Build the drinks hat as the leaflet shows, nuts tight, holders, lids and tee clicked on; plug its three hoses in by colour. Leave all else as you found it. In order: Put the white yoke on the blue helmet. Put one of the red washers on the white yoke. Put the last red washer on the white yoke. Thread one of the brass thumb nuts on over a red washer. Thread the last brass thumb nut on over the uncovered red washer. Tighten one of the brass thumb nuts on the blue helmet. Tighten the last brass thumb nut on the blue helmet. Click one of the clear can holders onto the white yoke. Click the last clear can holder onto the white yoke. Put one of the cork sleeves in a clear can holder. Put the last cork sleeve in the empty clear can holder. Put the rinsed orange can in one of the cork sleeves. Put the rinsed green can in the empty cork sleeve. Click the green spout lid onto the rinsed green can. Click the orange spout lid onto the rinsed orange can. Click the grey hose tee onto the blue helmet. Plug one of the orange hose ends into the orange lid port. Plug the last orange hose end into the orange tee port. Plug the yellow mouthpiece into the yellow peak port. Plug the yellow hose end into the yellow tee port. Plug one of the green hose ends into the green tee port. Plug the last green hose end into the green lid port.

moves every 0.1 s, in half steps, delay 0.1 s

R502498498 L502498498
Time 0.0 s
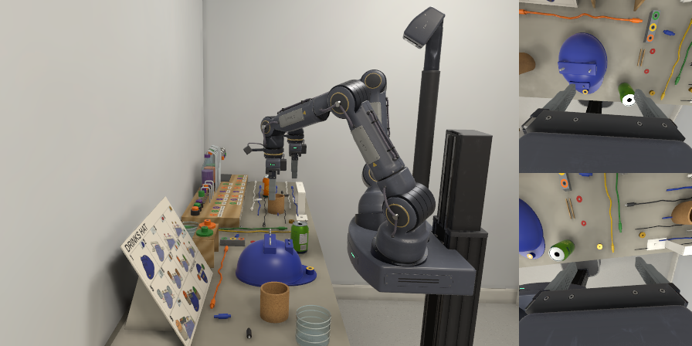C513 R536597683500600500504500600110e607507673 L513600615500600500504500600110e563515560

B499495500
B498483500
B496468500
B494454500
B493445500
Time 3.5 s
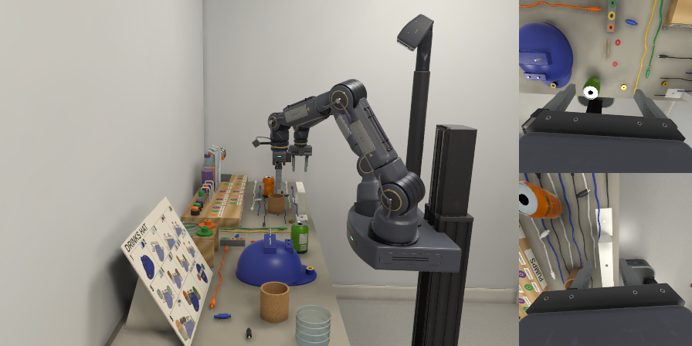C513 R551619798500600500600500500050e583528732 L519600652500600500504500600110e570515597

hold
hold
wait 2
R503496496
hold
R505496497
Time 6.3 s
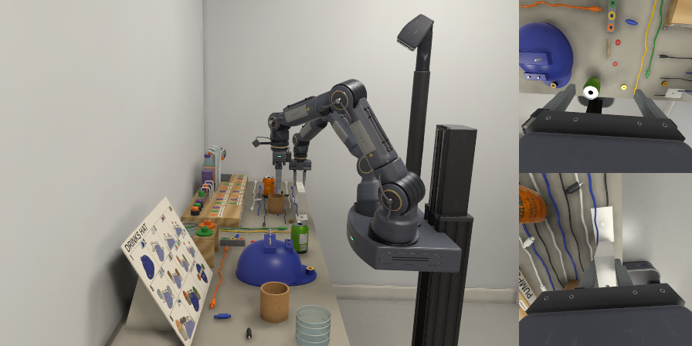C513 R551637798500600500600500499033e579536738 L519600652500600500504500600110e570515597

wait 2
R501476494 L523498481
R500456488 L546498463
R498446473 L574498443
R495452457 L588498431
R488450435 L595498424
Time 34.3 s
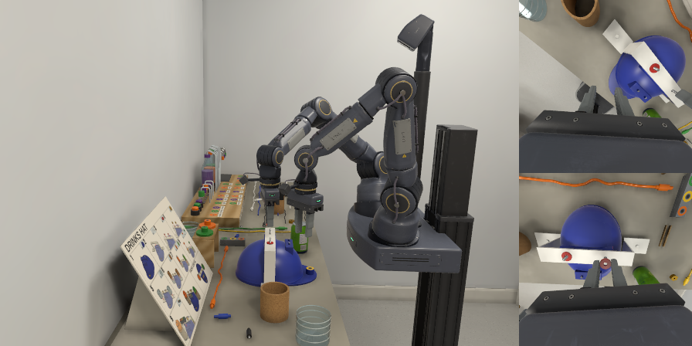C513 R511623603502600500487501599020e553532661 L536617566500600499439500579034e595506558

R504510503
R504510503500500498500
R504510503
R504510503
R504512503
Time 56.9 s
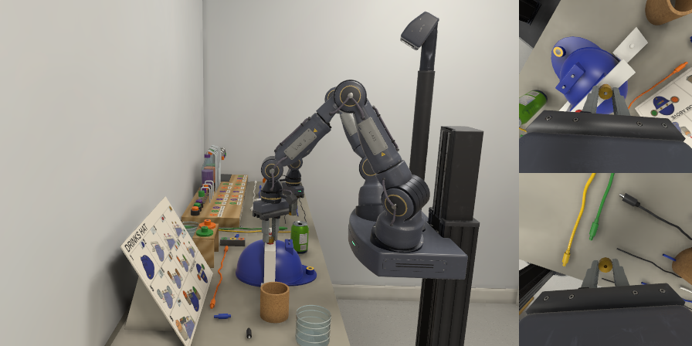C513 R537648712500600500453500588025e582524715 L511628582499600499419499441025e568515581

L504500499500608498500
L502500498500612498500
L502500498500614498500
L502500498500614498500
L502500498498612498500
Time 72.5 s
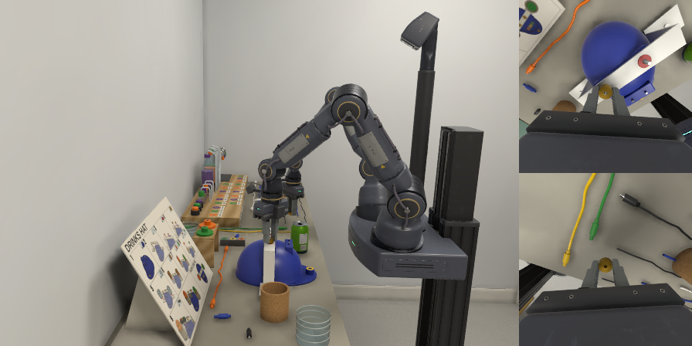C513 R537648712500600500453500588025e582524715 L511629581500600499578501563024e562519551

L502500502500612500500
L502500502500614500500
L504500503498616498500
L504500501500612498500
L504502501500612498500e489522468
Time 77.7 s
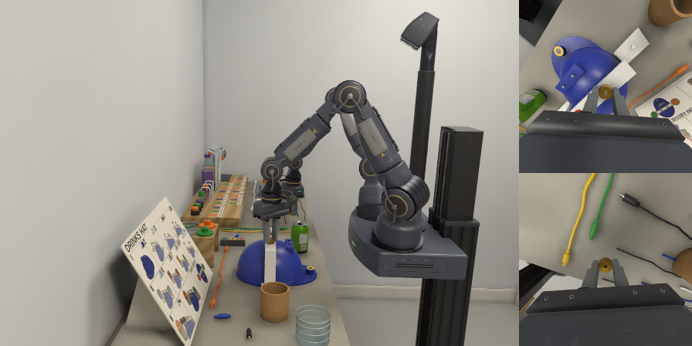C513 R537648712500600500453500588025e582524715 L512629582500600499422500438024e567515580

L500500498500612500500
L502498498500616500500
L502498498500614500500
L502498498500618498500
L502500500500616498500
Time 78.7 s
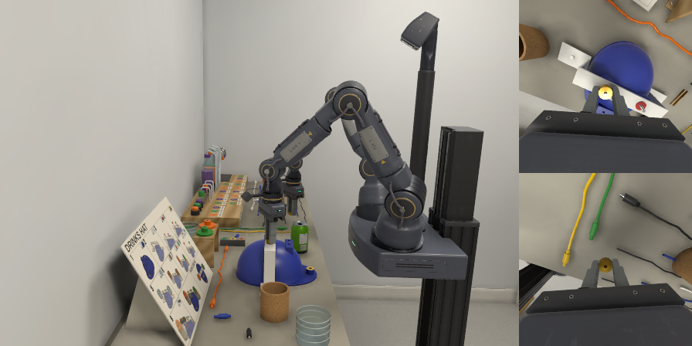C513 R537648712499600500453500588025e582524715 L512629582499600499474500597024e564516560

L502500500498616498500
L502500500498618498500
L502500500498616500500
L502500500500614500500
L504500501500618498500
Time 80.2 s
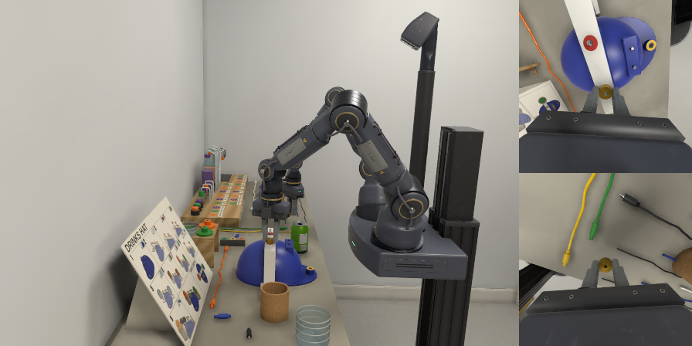C513 R537648712499600500453500588025e582524715 L511629582499600499592500461024e560523543

L502508500500540498500
L502508500500546500500
L502510500500554498500
L502508500500558498500
L502508500500558500500
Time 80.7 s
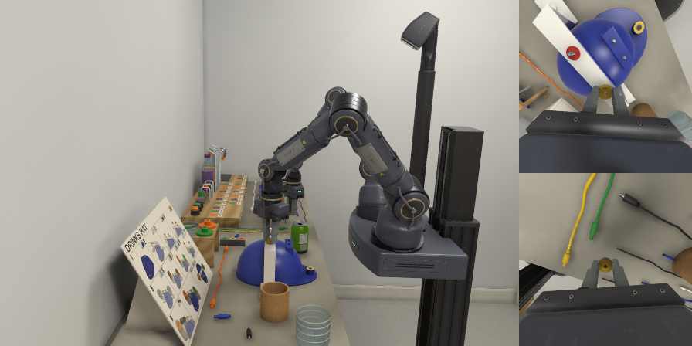C513 R537648712499600500453500588025e582524715 L511629582499600499569500427024e560525540

L502508500500558500500
L502508500500558498500
L502508500500558498500
L502508500500554500500
L504508501500536500500
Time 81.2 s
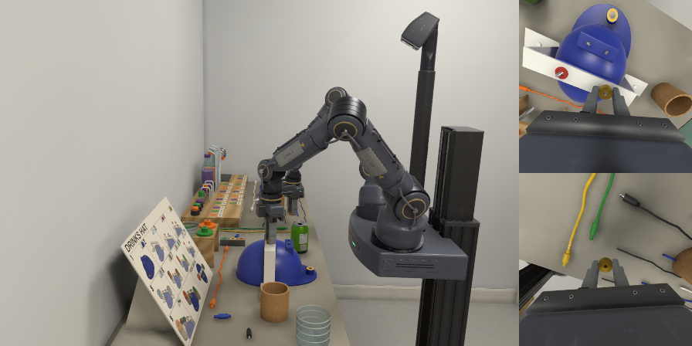C513 R537648712500600500453500588025e582524715 L511629582500600499527499404025e558527537

L504506501
hold
hold
L502498500500500500500
hold
hold
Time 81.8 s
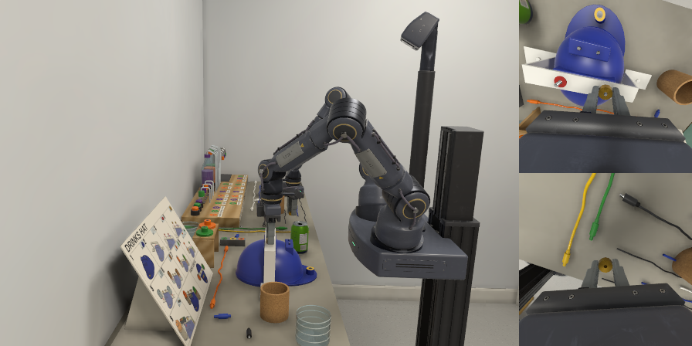C513 R537648712500600500453500588025e582524715 L511629582499600499511499401025e558528536

hold
L502498498500500500513
hold
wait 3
L502500500
R500496490500496500500 L502492500
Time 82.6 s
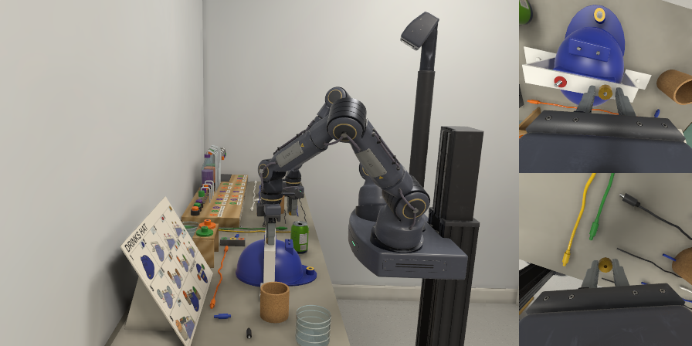C513 R537647712499600500453500588025e582524715 L511629582500600499511499401038e558527536

R493490467500490500500 L502476500
R488482437500480500500 L505458495
R480474410500472500500 L508448485500498500500
R477470391500466500500 L512448474500494500500
R474468381500464500500 L517452458500490500500
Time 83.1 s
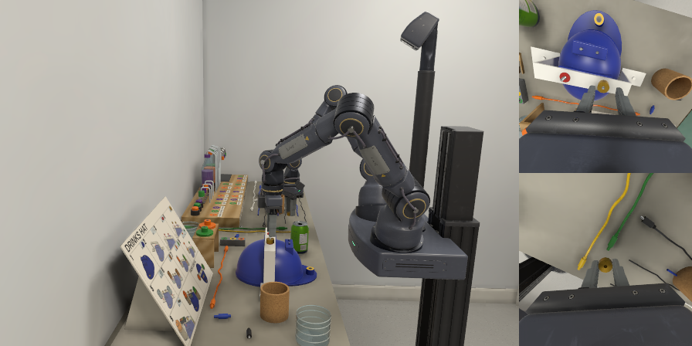C513 R533644697500600500440500580025e580523711 L512621580499600499512499401038e563524535

R475468379500462500500 L524454441500486500500
R473468378500462500500 L530450424500484500500
R473468378498462500500 L536446413500482500500
R473468378498462500500 L536446413500482498500
R472468380498462500500 L532452424500484498500
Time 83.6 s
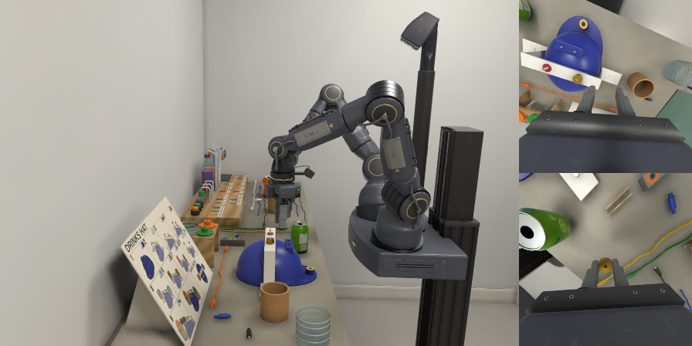C513 R526636666500600500416500555025e572521701 L519608562499600499526499403038e580516531

R472468380500462502500 L523464443500486500500
R473466378500460502500e451518452 L516474462500490500500
R473468378500462500500e449522449 L509488481
R472470382498464500500e452526444
R474468382498462500500e455526436
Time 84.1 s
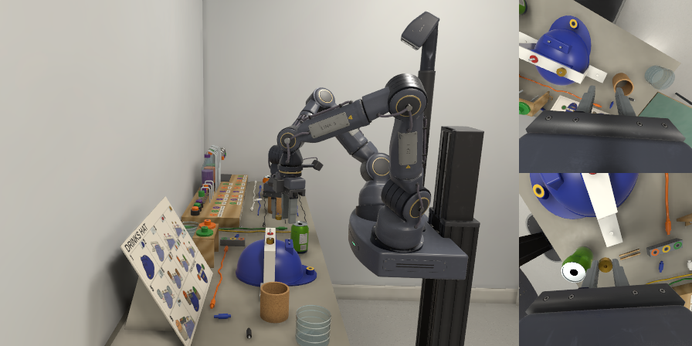C513 R519627634500600500403500523025e560525689 L524601551500600500534500406038e593512531

R476466383500462502500e458526431
R475470389500464502500
R479474403500470500500
R484478423498476500500 L502498502
R489486452498484502500
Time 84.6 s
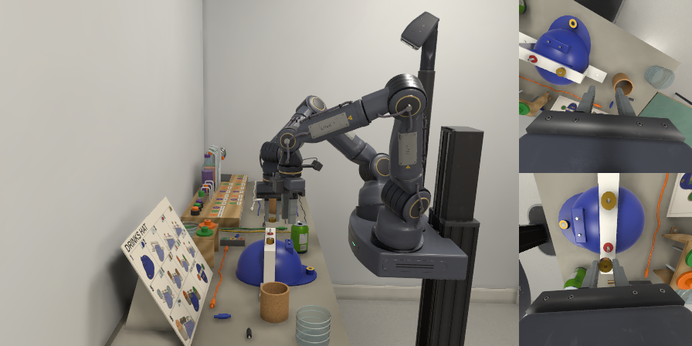C513 R513620605501600500400501492025e549532671 L523601551500600499534499406038e593512531

R496492477500492502500
hold
R502498502
hold
hold
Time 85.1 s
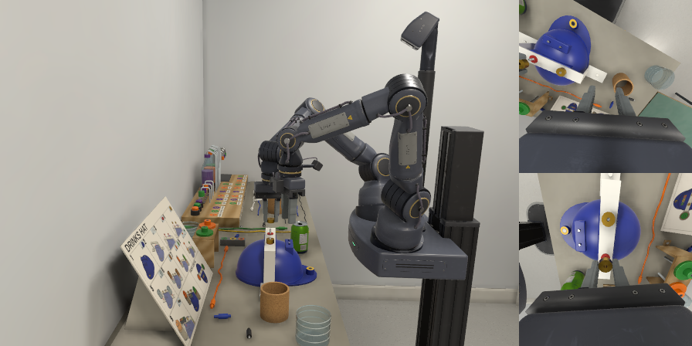C513 R512619601500600500401500486025e548534666 L523601551500600499534499406038e593512531

hold
R501498504
R501498506 L504498503
hold
hold
L502498502
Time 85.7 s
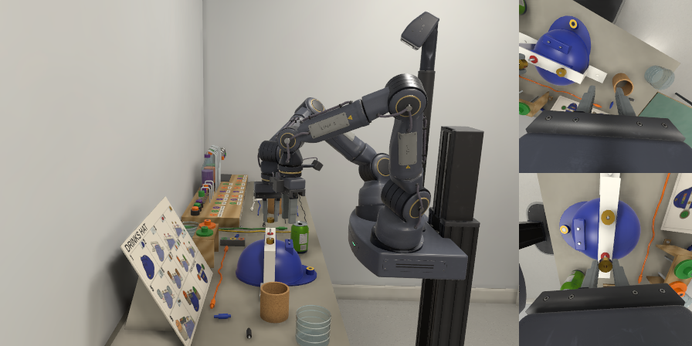C513 R512619601500600500401500486025e548534666 L524601551500600499534499406038e593512531

hold
R504502503
R504506503
R503510505498500500500
R501510504
R501510504
R503510505
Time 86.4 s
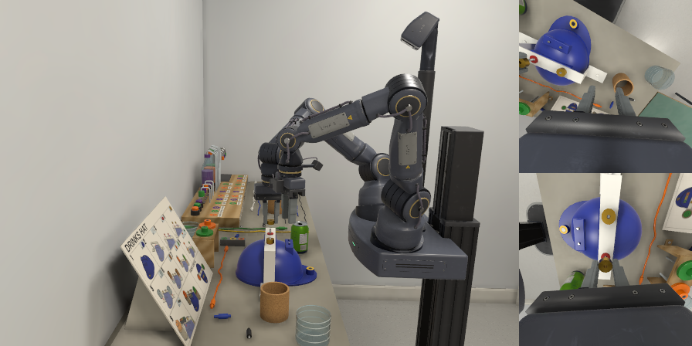C513 R512621602500600499401500486025e548534667 L524601551500600499534499406038e593512531

R503510505
R503510505
R501510504498500500500
R501510504
R502510502
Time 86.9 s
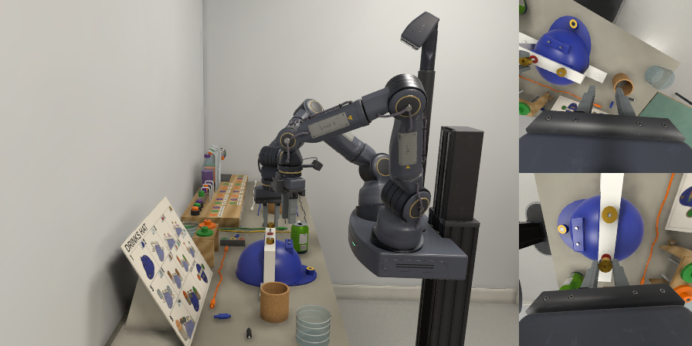C513 R512624602500600499401500486025e547535667 L524601551500600499534499406038e593512531

R502510502
R502510502
R502510502
R502510500
R502510500
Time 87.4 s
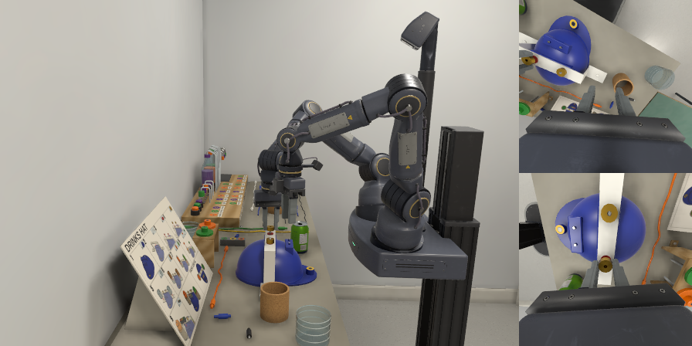C513 R512627603500600498401500486025e546536667 L524601551500600499534499406038e593512531

R504508501
R504504503
R502498502
hold
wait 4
R504498503500542500500
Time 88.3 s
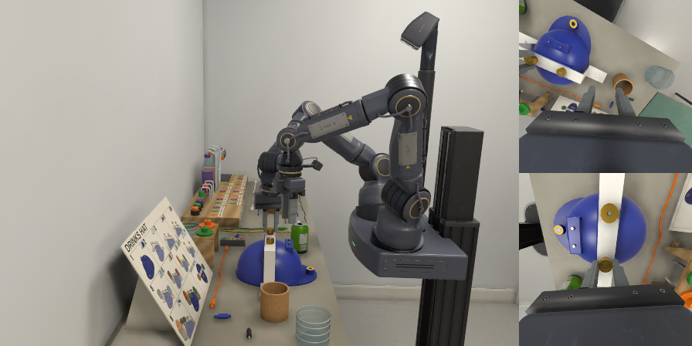C513 R512628603500600498401500486025e546537667 L524601551500600499534499406038e593512531

R504498503500586498500
R504498503500608498500
R502498502500610498500
R502498502500608498500
R502498502498608498500
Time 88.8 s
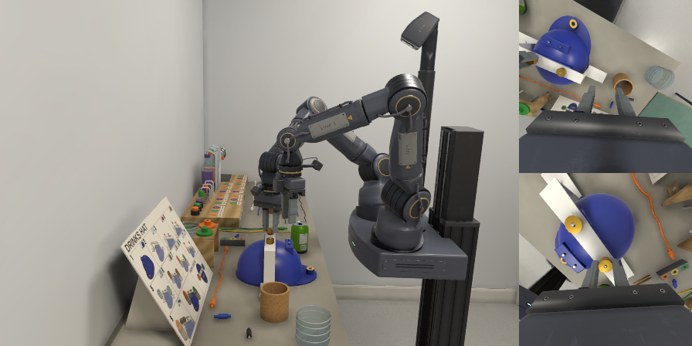C513 R512628603500600498414501552025e549533662 L524601551500600499534499406038e593512531

R502498502499608496500
R502498500499602496500e511492482
R502498500498578498500
R502498502498552500500
R502498502498540500500
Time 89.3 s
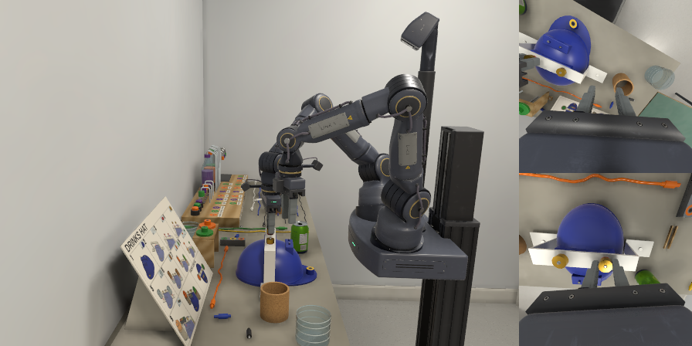C513 R512628603500600499491501600025e553529656 L524601551500600499534499406038e593512531

R502498502498536500500
R502498502498536500500
R502498502498540500500
R502498502498564498500
R502500502498590498500
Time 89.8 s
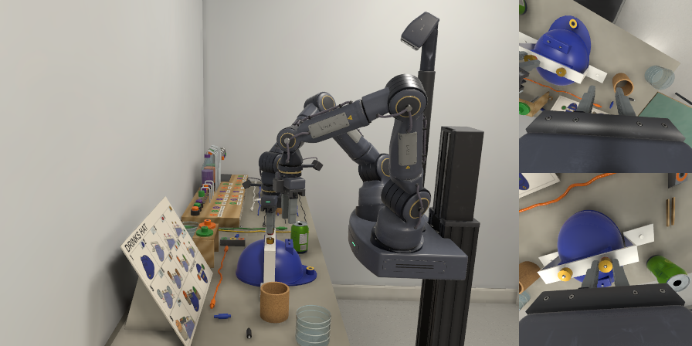C513 R512628603500600499526501596025e555527654 L524601551500600499534499406038e593512531

R502500502500604498500
R502498502500608500500
R502500502500606498500
R502500502500606498500e514494474
R502500502500610498500
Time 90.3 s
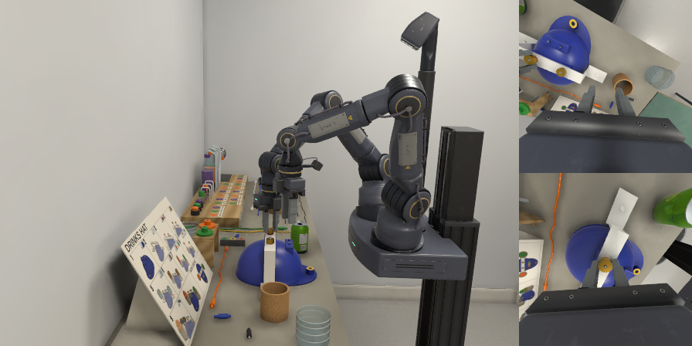C513 R512628603500600498589501545025e560525646 L524601551500600499534499406038e593512531

R504500503500600498510
R504500503500566498500
hold
hold
hold
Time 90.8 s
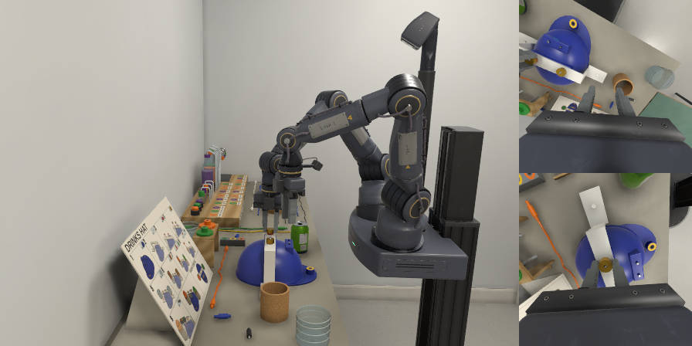C513 R512629603500600498598500479029e564524641 L524601551500600499534499406038e593512531

R502498502
hold
hold
hold
R502498500500456502500
R502498500500412502500
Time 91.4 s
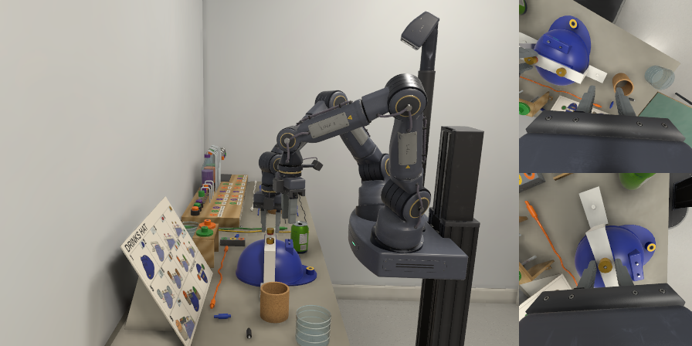C513 R512629603500600498598499479035e564524641 L524601551500600499534499406038e593512531

R502498502500392502500
R502498502500390502500
R502498502500390502500
R502498500500390502500
R502498502500390502500
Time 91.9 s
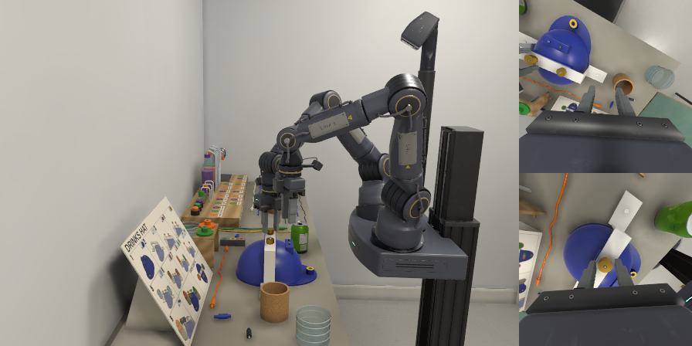C513 R512629603500600498578501563035e559525648 L524601551500600499534499406038e593512531

R502498502500390502500e476516535
R502498502500388502500
R502498500500390502500
R502498500500390502500
R504500503500390502500
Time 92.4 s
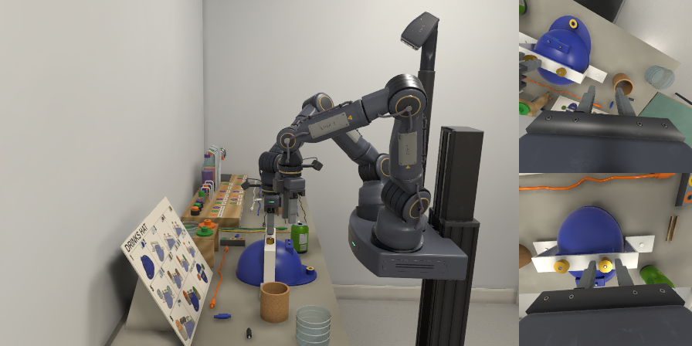C513 R512628603500600498490502599035e554529657 L524601551500600499534499406038e593512531

R502500502500388502500
R502500502500390502500
R502498500500390502500e478524527
R504498501500390502500
R502498502500392502500
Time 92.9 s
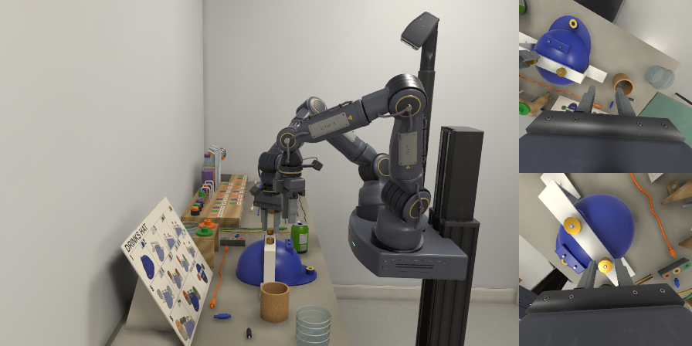C513 R512628603500600498411501545035e548533663 L524601551500600499534499406038e593512531

R502500502500392502500
R502498500500392502500
R502498502500392502500
R502498502499390504500
R502500502499388504500e483528520
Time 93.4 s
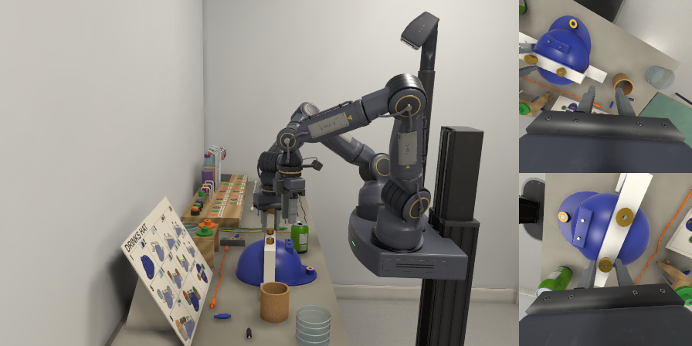C513 R512628603501600498413500451035e544539668 L524601551500600499534499406038e593512531

R502498500500392502500
R502498500500390502500
R502498502500392502500
R504500503500390502500
R502500500500388502500e486530514
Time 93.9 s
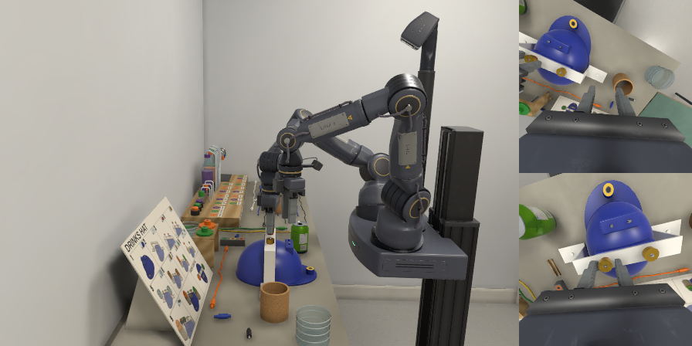C513 R512628603500600498493498400035e541545673 L524601551500600499534499406038e593512531

R502498500500398502500
R502498502500434502500
R502498500500474502500
hold
R502498500500500500465
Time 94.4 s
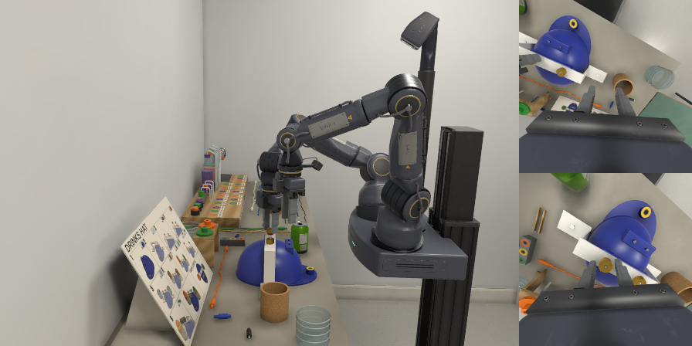C513 R512628603500600498559499419035e539550675 L524601551500600499534499406038e593512531

R502498502
hold
hold
hold
hold
R502500502500508500500
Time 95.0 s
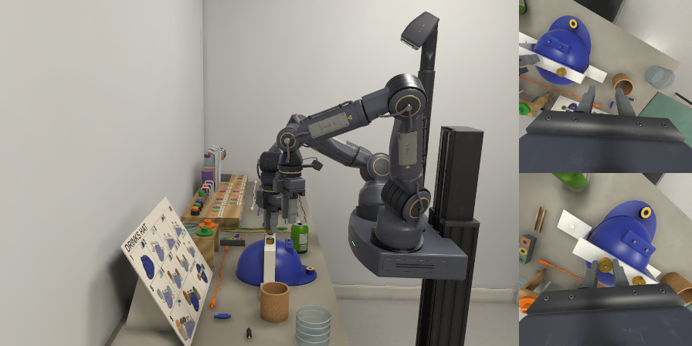C513 R512628603500600498559499419025e539550675 L524601551500600499534499406038e593512531

R502500502500544500500
R502500502500584498500
R502500502500606498500e508482489
R502500502500610498500
R502500502498612498500
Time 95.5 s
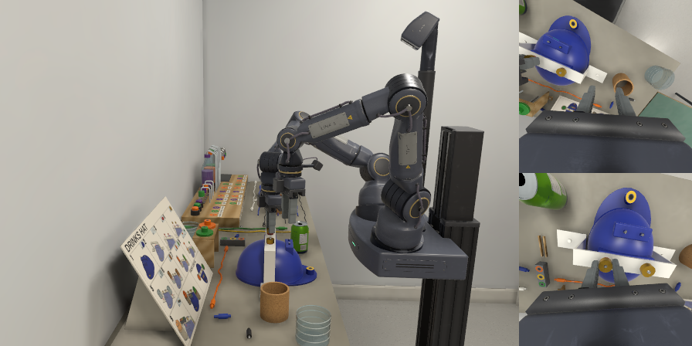C513 R512628603500600499514499401025e540546673 L524601551500600499534499406038e593512531

R502500502498610498500
R502500502500612498500
R502500502500610498500e512482486
R502500502500610498500
R502500502500610498500
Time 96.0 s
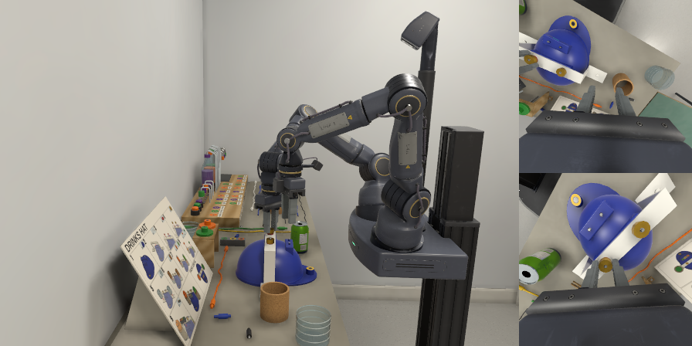C513 R512628603500600498424499435025e544540669 L524601551500600499534499406038e593512531

R502500502500610498500
R502500502500610498500
R504500503501610496500
R504500503501612496500e511486480
R504500503501610496500
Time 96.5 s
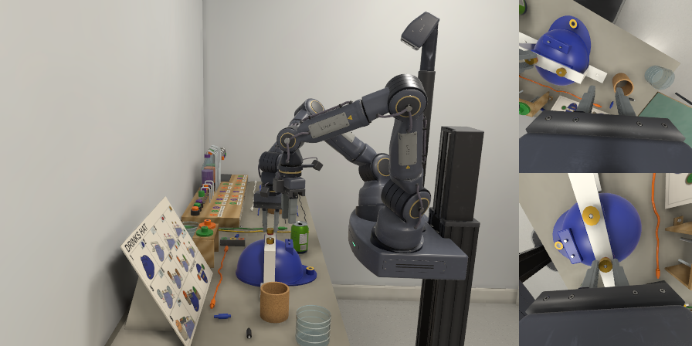C513 R512628603500600498404500528025e548534664 L524601551500600499534499406038e593512531

R504500503501612496500
R504500503501612496500
R504500503498610498500
R504500503498608498500
R504500503498608498500
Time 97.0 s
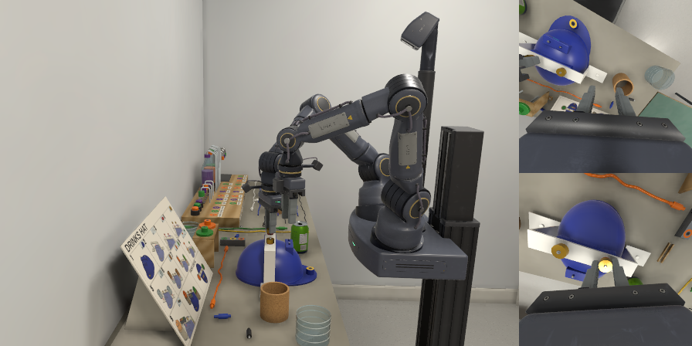C513 R512628603500600499471501596024e553529658 L524601551500600499534499406038e593512531

R504500503498610498500
R504500503498610498500e514492476
R504500503498610498500
R504500503498610498500
R504500503498612498500
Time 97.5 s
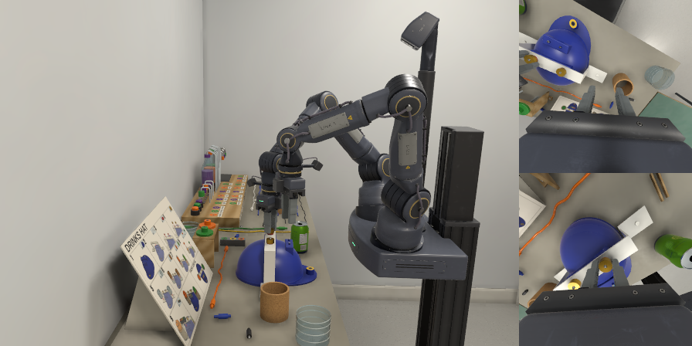C513 R512628603500600499564501577024e558526651 L524601551500600499534499406038e593512531

R504500503500610498500
R504500503500610498500
R504500503500602498510
R504500503500568498500
R504500503500526498500
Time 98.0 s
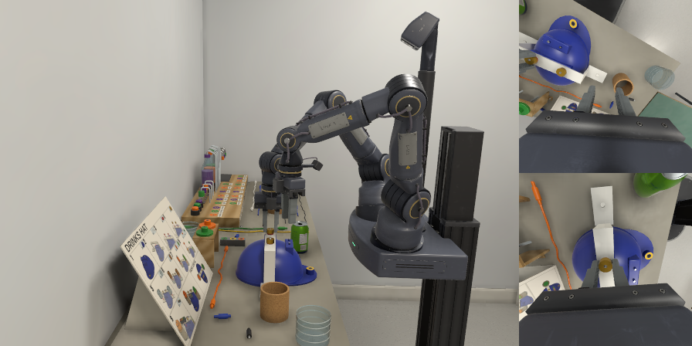C513 R512628603500600498600500490024e563524642 L524601551500600499534499406038e593512531

hold
hold
R502498500
hold
hold
hold
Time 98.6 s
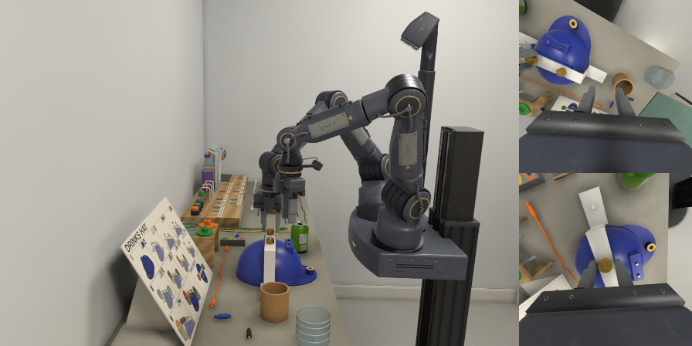C513 R512629603500600498598499479034e564524641 L524601551500600499534499406038e593512531

R502498500500456502500
R502498500500412502500e477506533
R502498502500394502500
R499498504500392502500
R502498502500390502500
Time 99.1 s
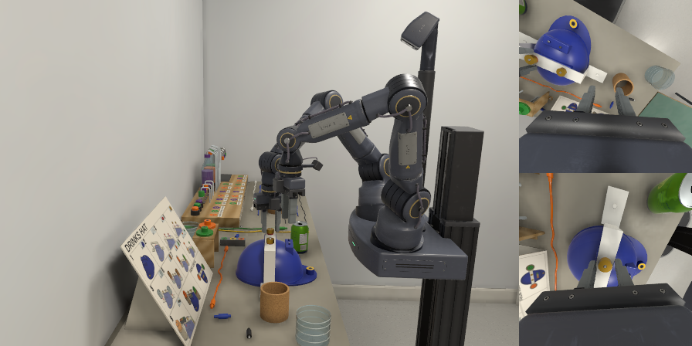C513 R512629603500600498593500537034e561525646 L523601551500600499534499406038e593512531

R502498500500388502500
R502500502500390502500
R502500502500388502500
R502498502500388502500
R502498500500388502500
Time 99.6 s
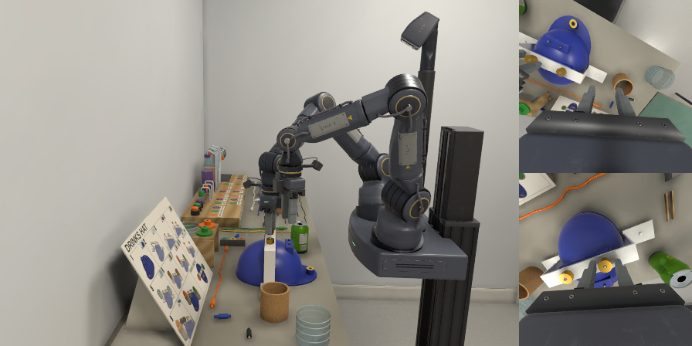C513 R512629603500600498519502598034e555527654 L524601551500600499534499406038e593512531

R502500500500390502500
R502500502500392502500e477522531
R502498502500390502500
R504498503500388502500
R502498500500388502500
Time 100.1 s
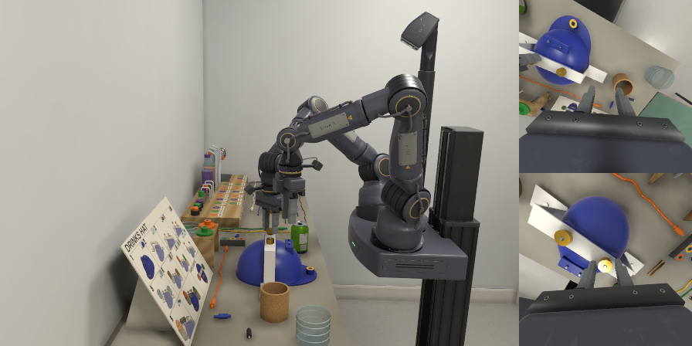C513 R512629603500600498436502577034e550532661 L524601551500600499534499406038e593512531

R502500502500388502500
R502500502500390502500
R504500503500392502500
R502498500500390502500
R502498500500388502500e480528521
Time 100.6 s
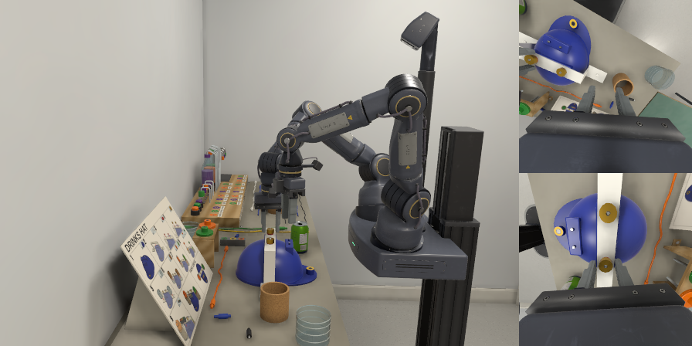C513 R512629603501600498402500478034e546537667 L524601551500600499534499406038e593512531

R502498500499390504500
R502500502499390504500
R502500502500392502500
R504500503500390502500
R502498502500390502500e485528516
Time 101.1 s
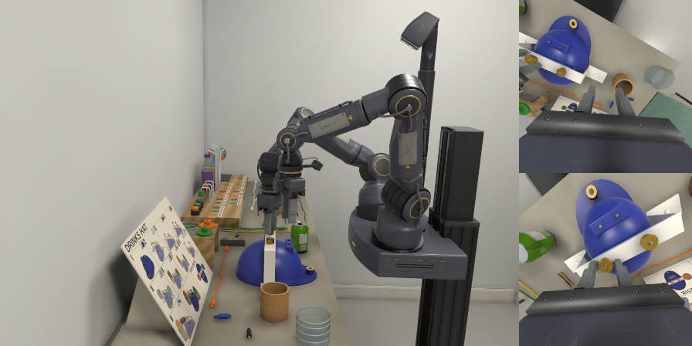C513 R512629603500600498464498407034e542543671 L524601551500600499534499406038e593512531

R502498500500388502500
R502498500500390502500
R502498500500398502500
R502500500500436502500
R502500502500474502500
